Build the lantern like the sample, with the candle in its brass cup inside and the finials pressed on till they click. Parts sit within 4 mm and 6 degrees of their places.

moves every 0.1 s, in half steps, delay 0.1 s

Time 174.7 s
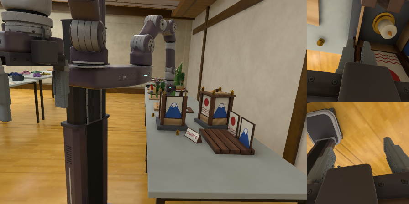C512 R448529330500600501456501410094e445418373 L528573576500600501504501400018e517448558

L528400465498518501500
L552426438498532501500
L570450418498542501500
L580468407498548501500
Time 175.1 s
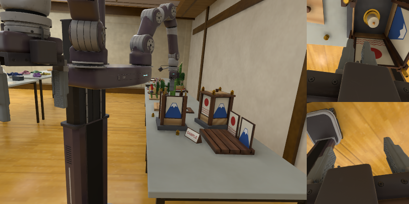C512 R447529330500600501456501410094e445418373 L534551569500600501491501400018e516431545

L584482405498550501500
L583490404497552499500
L581498404497552499500
L580506403497550499500
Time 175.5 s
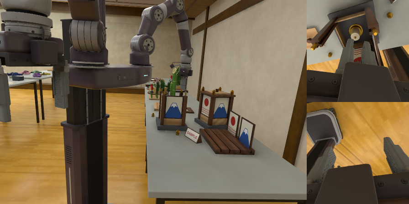C512 R448529330500600501456501410094e445418373 L552546549500600501456501410018e525427530

L579518405497550499500
L579528405497550499500
L580532407497550499500
L580534407497550499500
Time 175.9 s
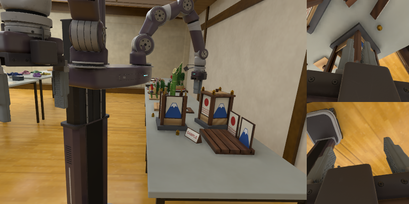C512 R448529329500600501456501410094e445418373 L569550528499600501426500433018e536432518

L578534408499550498500
L576534409498548496500
L576532409496548497500
L572532413497546499500
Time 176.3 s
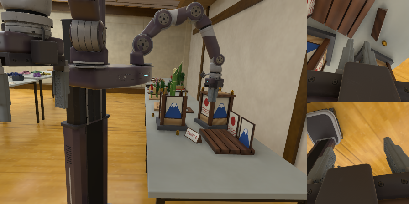C512 R448529329500600501456501410094e445418373 L587557508499600501407500464018e547442506

L559526428499538498500
L542518449499528498500
L521510475499516498500
hold
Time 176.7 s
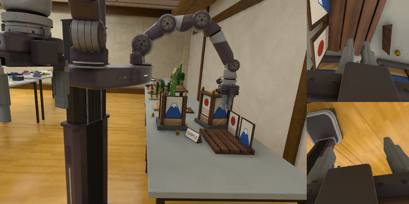C512 R448529329500600501456501410094e445418373 L600563493499600501400499492018e554453497

L498498501
L498498501
hold
B501508500
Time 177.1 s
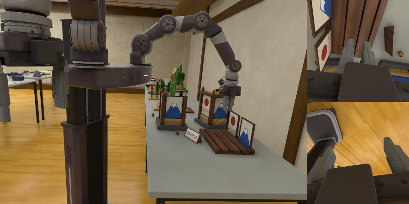C512 R448529330500600501456501410094e445418373 L600564492500600501400500494018e554454496

B502522500
B503536500
B504547500
B504555500
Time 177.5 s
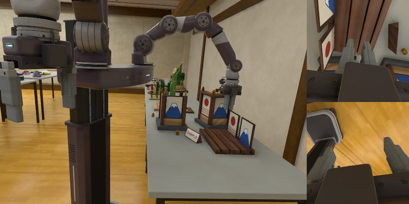C512 R450530333500600502456502410094e449418381 L603563495500600501400500495018e559455504

B504557500
B504554500
B504547500
B503537500
